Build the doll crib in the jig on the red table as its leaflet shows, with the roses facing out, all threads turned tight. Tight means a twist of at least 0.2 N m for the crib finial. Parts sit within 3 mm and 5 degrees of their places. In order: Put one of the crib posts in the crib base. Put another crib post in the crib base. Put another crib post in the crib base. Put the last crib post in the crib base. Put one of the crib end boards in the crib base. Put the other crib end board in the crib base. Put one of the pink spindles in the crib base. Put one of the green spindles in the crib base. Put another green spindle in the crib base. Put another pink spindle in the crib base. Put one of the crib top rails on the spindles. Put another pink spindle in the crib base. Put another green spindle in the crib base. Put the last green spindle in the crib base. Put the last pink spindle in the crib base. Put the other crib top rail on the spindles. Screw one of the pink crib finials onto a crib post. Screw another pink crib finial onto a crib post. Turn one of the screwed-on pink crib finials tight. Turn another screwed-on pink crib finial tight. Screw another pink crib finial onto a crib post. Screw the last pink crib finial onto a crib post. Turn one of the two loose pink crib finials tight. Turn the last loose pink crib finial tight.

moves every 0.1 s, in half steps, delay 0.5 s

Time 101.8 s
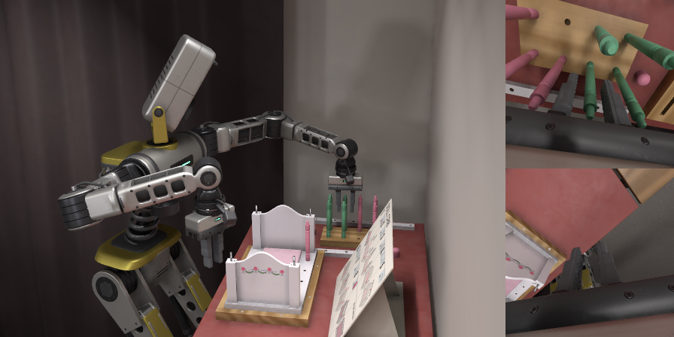C519 R470673581500600501432501426021e399635576 L567717756500600500402500520033e509650796

L500496500
L500482500
L500462500
L500432500
L500406500
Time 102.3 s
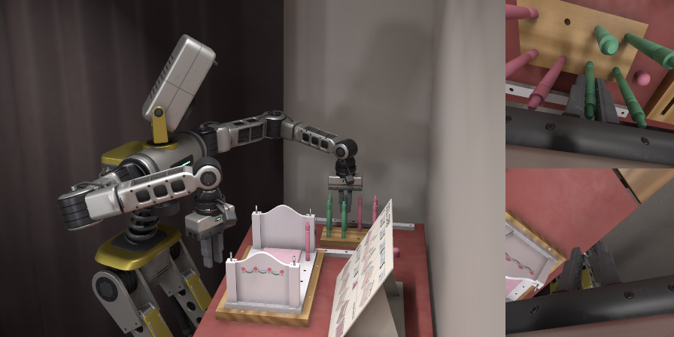C519 R470673581500600501432501426021e399635576 L567717756500600500402500520013e509650796

L499392493
L500390484
L497396466e515464474
L496406446
L490428422
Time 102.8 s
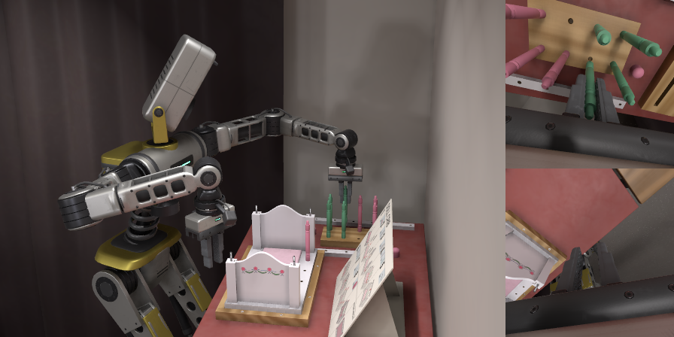C519 R470673581500600501432501426021e399635576 L567703756500600500402500520013e508647797

L486452405
L479476395
L473494393
L465514393e523490449
L459526398e520494452
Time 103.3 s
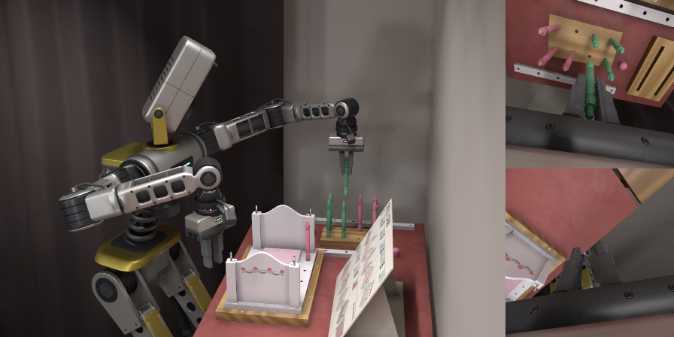C519 R470673581500600501432501426021e399635576 L566677744500600500402500520013e513638789

L455534402e518502453
L450540409e517506452
L445544413
L441550417
L437554422
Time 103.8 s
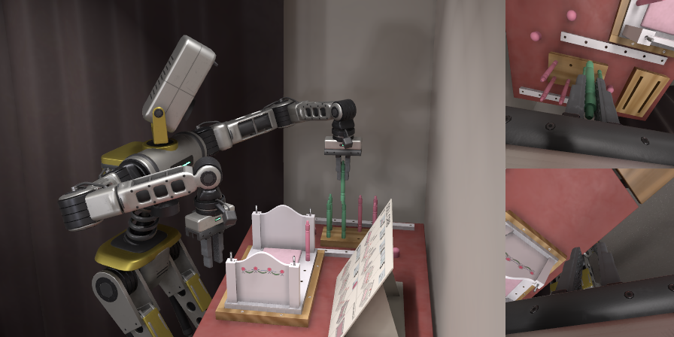C519 R470672581501600501432501426021e399634576 L558677716500600501402500520013e520635775

L434556427
L433558433e508516454
L436560439e507518452
L447558453e505520462
L463550468
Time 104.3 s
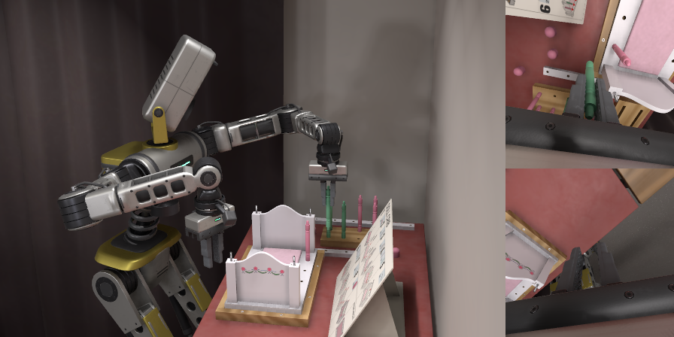C519 R470673580500600501432501426021e399635576 L543689693500600501402500520013e524638762

L480538485
L495528497
L500516500
hold
hold
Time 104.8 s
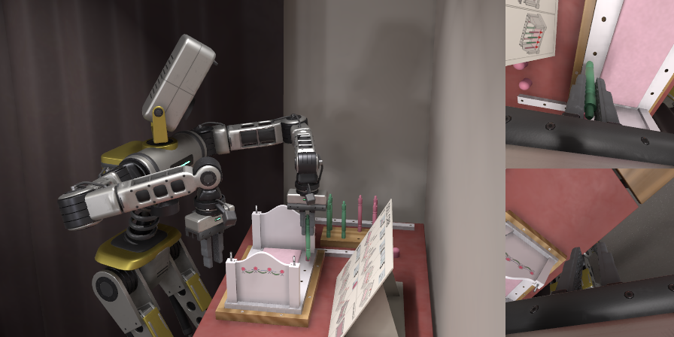C519 R470673580500600501432501426021e399635576 L529704679500600501402500520013e526643750

L500502500
L500506500
L498510501
L498512501
L500512500
L500514500
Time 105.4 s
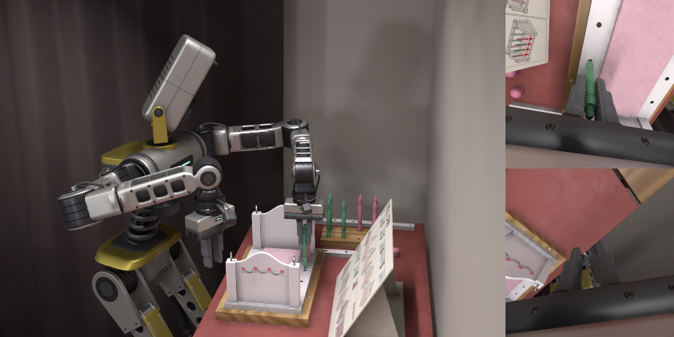C519 R470673580500600501432501426021e399635576 L528708678500600500402500520013e526645749

L500514500
L500512500
hold
hold
hold
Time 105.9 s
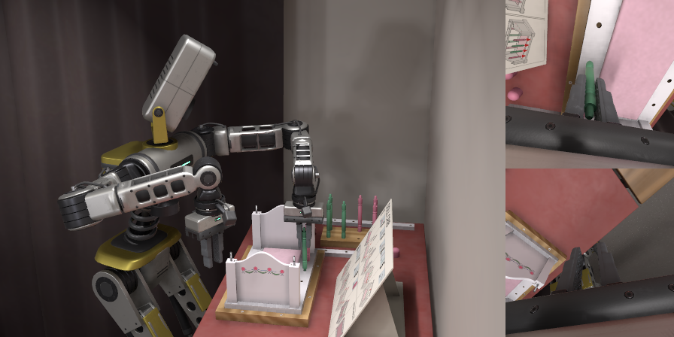C519 R470673580500600501432501426021e399635576 L528712678500600500402500520013e526647749

L500502500500500500513
hold
hold
hold
L500492500
L500474500
